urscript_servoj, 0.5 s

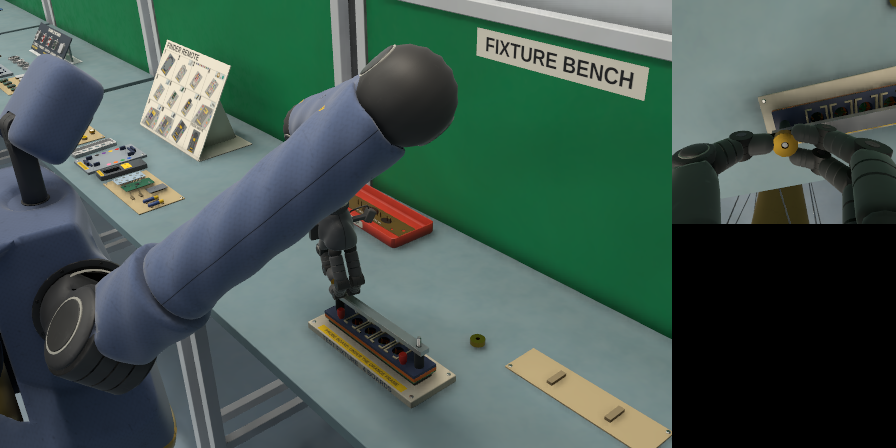R joints 136 28 -119 132 -60 26 -71, 544 -82 95, 0 0 -100, -15 -99 0, 17, tips 0 -22 158, 15 18 160, -15 17 160. Torso joints 465. Base. Camera -38 -1177 927, 41 77 -49, 87 -50 -5
servoj([2.3702, 0.4892, -2.0834, 2.3035, -1.0396, 0.4512, -1.2372])
rq_move(227)
set_thumb([0.000, -0.022, 0.158])
set_index([0.015, 0.018, 0.160])
set_middle([-0.015, 0.017, 0.160])
set_torso([0.465])
set_base([0.000, 0.000, 0.0000])

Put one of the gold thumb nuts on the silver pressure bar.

servoj([2.3389, 0.5075, -2.0474, 2.3002, -1.0771, 0.4447, -0.2958])
rq_move(251)
set_thumb([0.000, -0.016, 0.156])
set_index([0.015, 0.011, 0.157])
set_middle([-0.015, 0.012, 0.158])
set_base([0.000, 0.000, -0.0003])
